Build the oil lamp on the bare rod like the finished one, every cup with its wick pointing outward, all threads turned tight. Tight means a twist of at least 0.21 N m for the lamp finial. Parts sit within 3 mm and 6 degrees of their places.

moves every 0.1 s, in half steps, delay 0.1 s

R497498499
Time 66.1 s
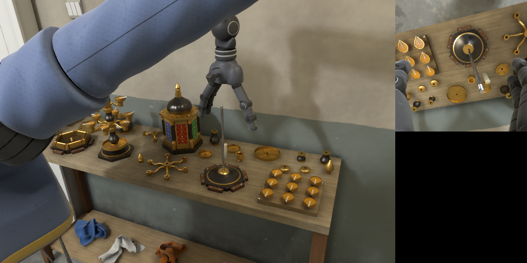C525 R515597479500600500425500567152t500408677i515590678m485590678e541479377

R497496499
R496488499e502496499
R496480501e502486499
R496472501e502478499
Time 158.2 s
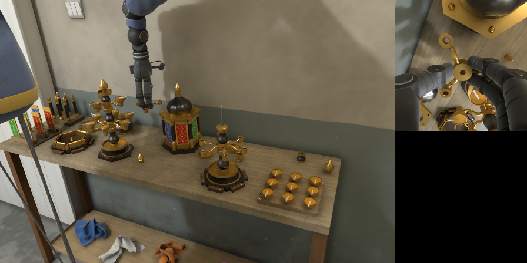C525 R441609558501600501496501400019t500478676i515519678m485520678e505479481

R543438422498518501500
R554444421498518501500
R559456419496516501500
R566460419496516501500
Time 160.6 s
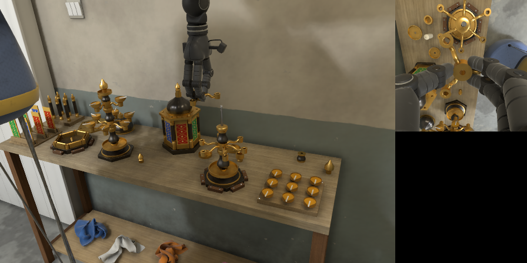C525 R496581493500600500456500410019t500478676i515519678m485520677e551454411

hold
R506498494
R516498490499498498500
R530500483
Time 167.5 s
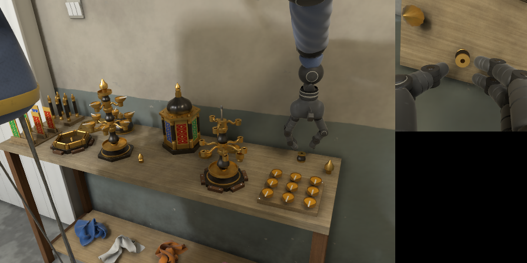C525 R585640510501600507402500521038t500469677i515529678m485529678e548498416

R496518499
R496534499
R496540499501498497500
R496536499e486526522
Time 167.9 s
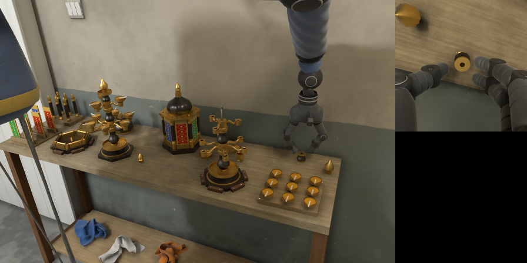C525 R585645510501600507402500520038t500469677i515529678m485529678e547501417

R497528497
R496518499
R497510497
hold
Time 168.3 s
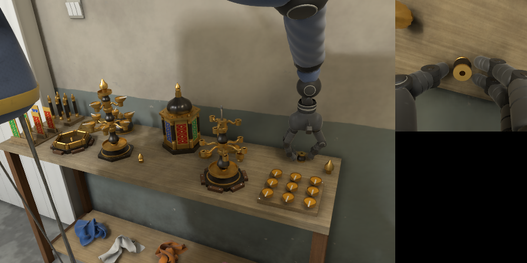C525 R585651510502600507402500520038t500469677i515529678m485529678e545504419

hold
R496496501t500504500i500496500m500495500
Rt500505500i500495500
Rt500505500i500495500m500495500
Rt500505500i500495500m500495500
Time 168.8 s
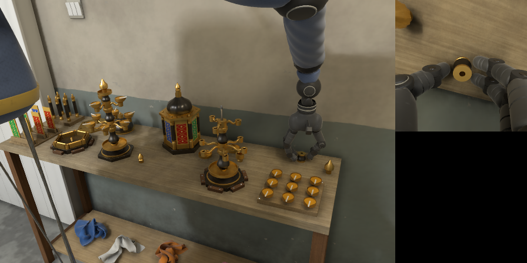C525 R585651510502600507402501520032t500472677i515526678m485526678e545505419

Rt500505500i500495500m500495500
Rt500505500i500495500m500495500
R497496499t500505500i500495500m500494500
Rt500501500i500495500m500495500
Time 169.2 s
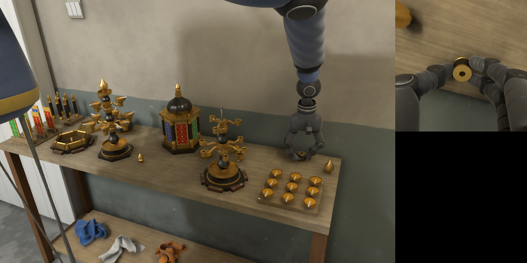C525 R585651510502600507402501520020t500478677i515521678m485520678e545505419

Ri500500499m500494500
Rt500505499i500497499m500498499
Rt500510497i500495498m500497498
Rm500497498
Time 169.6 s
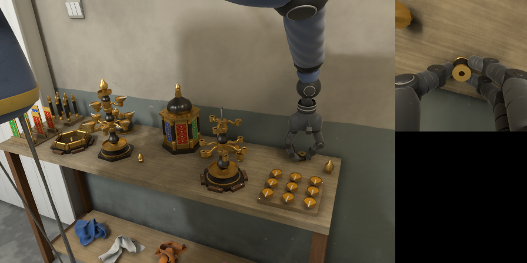C525 R585651510502600507402501520017t500478677i515519678m485516679e545505419

Ri500494498m500496498
Ri500493498m500495498
hold
hold
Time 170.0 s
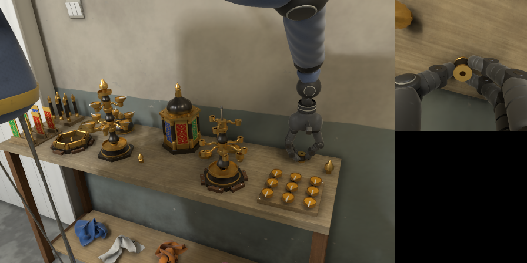C525 R585651510502600507402501520015t500480677i515519678m485517678e545505419

R497476499
R496454499t500509497i500493498
R485430499i500492498m500495499
R467418496t500509496m500494498
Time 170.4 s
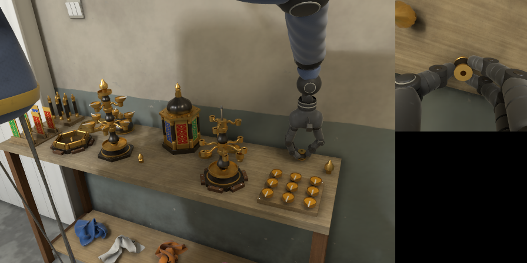C525 R585647510502600507402501520015t500480677i515519678m485516678e546502417

R449410494t500510496i500491497m500493498
R434414491
R421418491e516456473
R418422494e512458479
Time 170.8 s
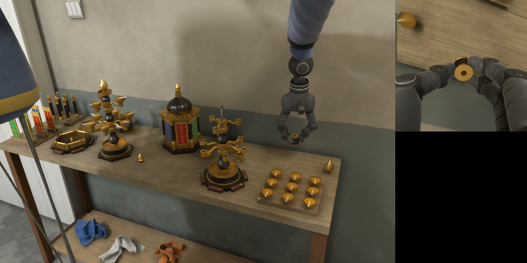C525 R575630509503600508402501520014t500481676i515519679m485516678e551491408

R415424493e510464480
R413426491499502503500e508470480
R412428490e507472483
R410428490e504472488
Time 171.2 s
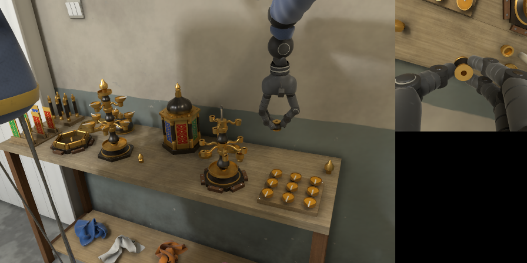C525 R558614507503600508402502520014t500481676i515519679m485516678e554482401

R410428490e504472492
R410428490e503472495
R412432490e501474502
R411428492e500472506
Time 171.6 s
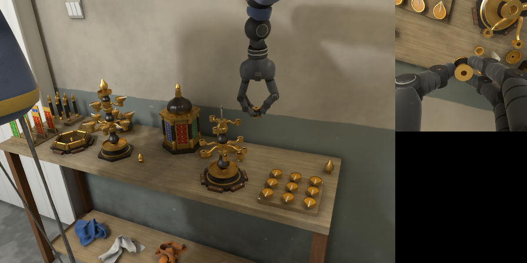C525 R540600505503600508402501521014t500481676i515519679m485516678e555476398

R409432493
R413432491e498466511
R426438493e496442518
R439454495e494446521
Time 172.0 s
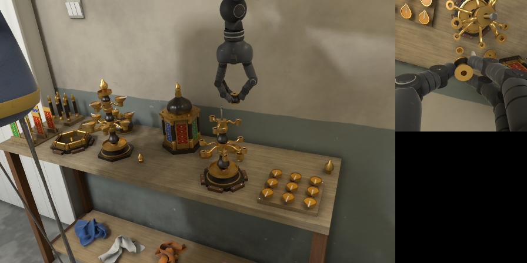C525 R522586503503600508402501521014t500481676i515519679m485516678e555469399

R465474497e497472509
hold
hold
hold
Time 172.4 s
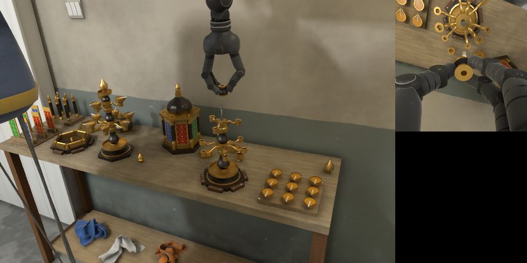C525 R514580502503600507402501520014t500481676i515519679m485516678e554461402

hold
hold
R492496503
hold
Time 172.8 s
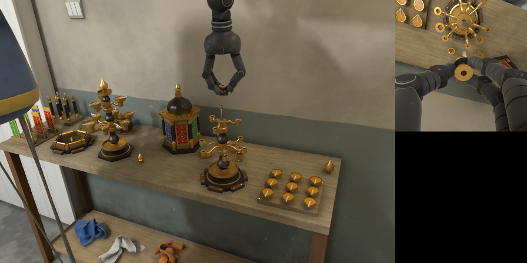C525 R515580502502600507402501520014t500481676i515519679m485516678e554461402

hold
R497496499i500490496
hold
hold
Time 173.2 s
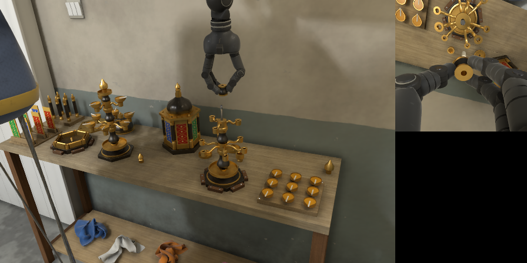C525 R514580502502600507402501520014t500481676i515519678m485516678e554461402

R495496491
R494498481501500502500
R492498465
R492500452499500504500
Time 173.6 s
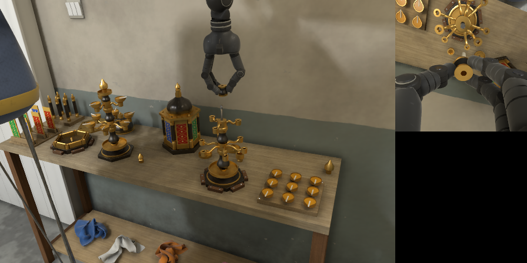C525 R514580500502600507402500521014t500481676i515519678m485516678e555461400

R492500444497500505500
R490500446497500505500
R490498457497500503500
R492500471497500503500
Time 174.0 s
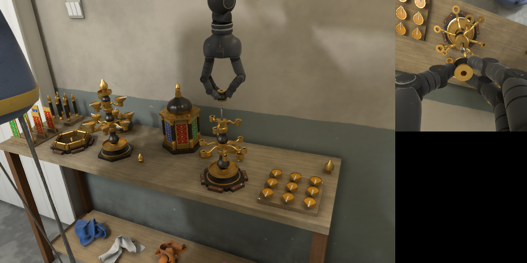C525 R513580490499600507402497521014t500481676i515519678m485516678e556463390

R496506487e503502484
R497510497e502504493
R496510499e501508497
R496510499e501510497
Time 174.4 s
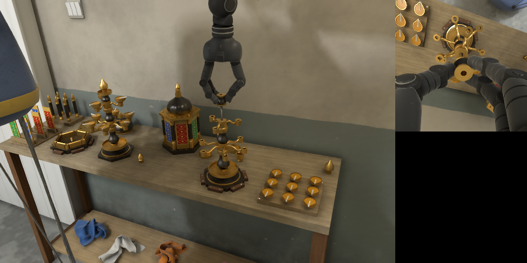C525 R512582486497600506402496521014t500481676i515519678m485516678e557463388

Re501508497
hold
hold
hold
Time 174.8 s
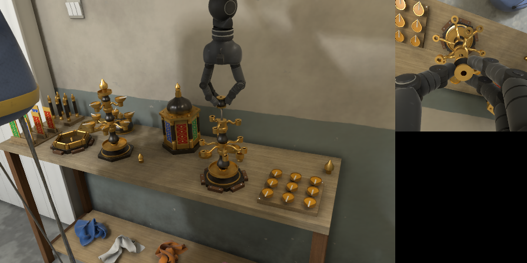C525 R512584486497600505402496521014t500481676i515519678m485516678e557464388

hold
hold
R498496501
R500496500
hold
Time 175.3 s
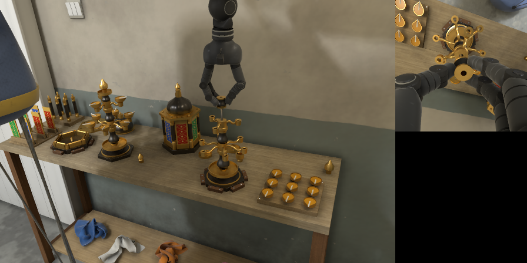C525 R512584486497600505402496521014t500481676i515519678m485516678e557464388

hold
hold
R496518499
R497536499
R497542499
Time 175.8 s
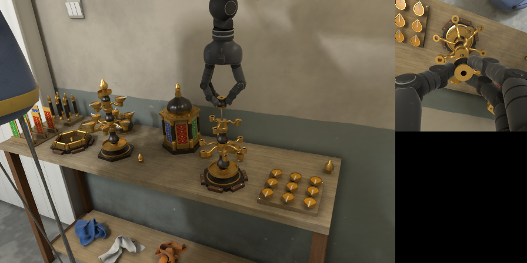C525 R512585486497600505402496521014t500481676i515519678m485516678e557465388

R497536499
R497528499
R496520499e501510502
hold
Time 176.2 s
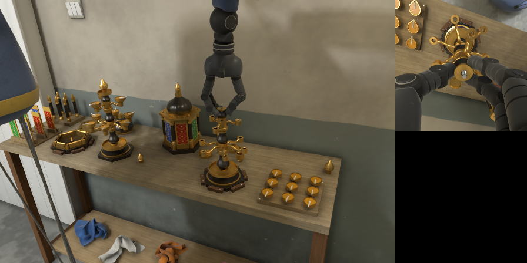C525 R513594486497600505402496521014t500481676i515519678m485516678e557470389

hold
R497498499
hold
Rt500507498i500493498m500495499
Rt500502499i500498499m500498499
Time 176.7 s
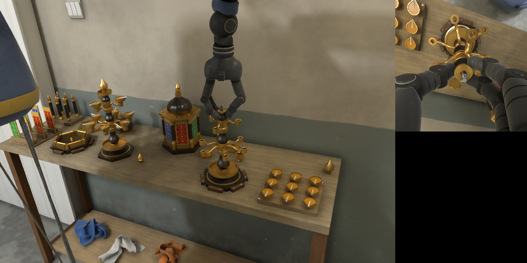C525 R512595486497600505402496521013t500481676i515519678m485516678e557470389

Rt500499500i500501500m500501500
Rt500498500i500502500m500502500
Rt500497500i500503500m500504500
Rt500496500i500504500m500505500
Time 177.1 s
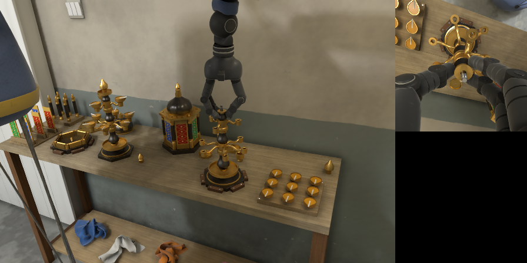C525 R512595486497600505402496521017t500479677i515520678m485517678e557470389

Rt500490500i500511500m500513500
Rt500492500i500508500m500511500
Ri500504500m500507500
Rm500502500
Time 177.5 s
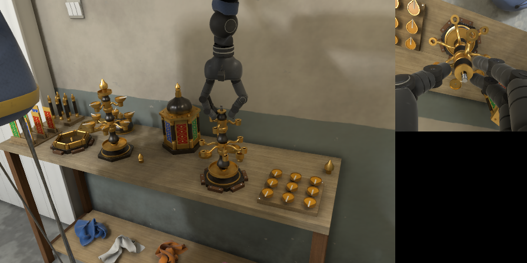C525 R512595486497600505402496521035t500471677i515529678m485528678e557470389

hold
hold
R497474503t500492500i500508500m500508500
R494452513500494500500t500488500i500512500m500512500
R482454535502474499500t500489500
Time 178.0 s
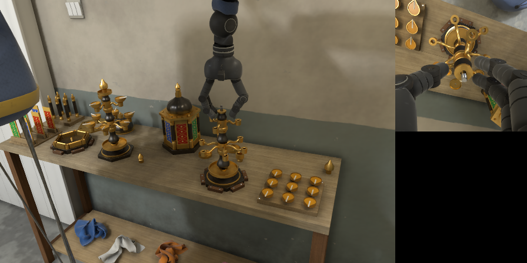C525 R512593486497600505402496521041t500468677i515531678m485531678e557469389

R471478558504454499500
R460520570504444499500
R456556570504444499500e484526579
R458578565504446501500
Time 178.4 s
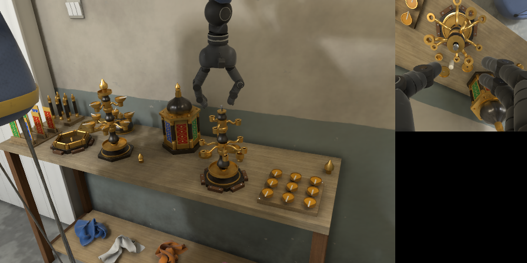C525 R509588494496600507400496498061t500457677i515541678m485541678e555467399

R465582560504450501500
R470588556504452501500e479550562
R477588556506454500500e476548561
R481592557507454502500e474550560
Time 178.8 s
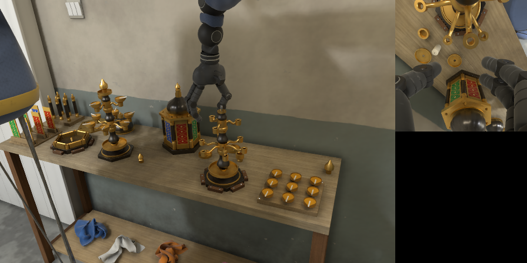C525 R500607510493600506410496456062t500457677i515541678m485541678e550476416

R482596554505454503500
R488594551504454501500
R489594544504456501500
R492584532504470501500
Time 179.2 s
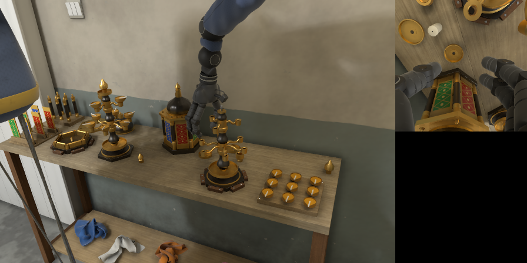C525 R497627522489599505431496428062t500457677i515541678m485542678e544486431

R496562518504486501500
R498536507
Re496506508
hold
